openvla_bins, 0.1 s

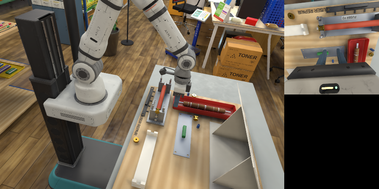R 161 33 909, -7 77 63, 24 -60 76, 33. Base. Camera 733, 7 -77 -63

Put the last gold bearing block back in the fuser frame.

144 135 136 128 128 128 76 128 128 128
